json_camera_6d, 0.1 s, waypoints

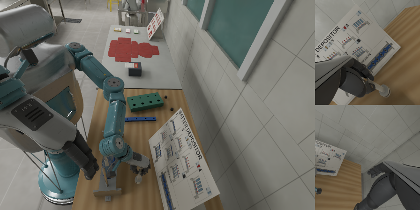R -174 98 327, -11 72 69, 91 35 -23, 96, tips 15 -12 123, 21 106 124, 4 106 125. L -80 296 750, -11 72 69, -99 1 -16, 6, tips 15 -37 124, 24 -57 126, 7 -59 125. Base. Camera 856, 11 -72 -69
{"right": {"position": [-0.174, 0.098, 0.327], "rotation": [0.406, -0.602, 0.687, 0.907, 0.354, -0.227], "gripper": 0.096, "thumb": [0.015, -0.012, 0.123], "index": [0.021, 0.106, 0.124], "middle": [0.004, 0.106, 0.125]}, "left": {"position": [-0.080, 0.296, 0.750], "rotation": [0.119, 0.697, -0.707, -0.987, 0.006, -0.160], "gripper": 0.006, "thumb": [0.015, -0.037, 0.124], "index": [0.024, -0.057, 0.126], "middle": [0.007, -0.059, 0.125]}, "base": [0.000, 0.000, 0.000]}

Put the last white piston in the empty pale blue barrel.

{"right": {"position": [-0.175, 0.098, 0.326], "rotation": [0.407, -0.599, 0.690, 0.907, 0.355, -0.227], "gripper": 0.096, "thumb": [0.015, -0.012, 0.123], "index": [0.021, 0.106, 0.124], "middle": [0.004, 0.106, 0.125]}, "left": {"position": [-0.097, 0.235, 0.727], "rotation": [-0.004, 0.693, -0.721, -0.996, -0.067, -0.059], "gripper": 0.000, "thumb": [0.016, -0.046, 0.121], "index": [0.023, -0.052, 0.124], "middle": [0.006, -0.054, 0.123]}, "base": [0.000, 0.000, 0.000]}
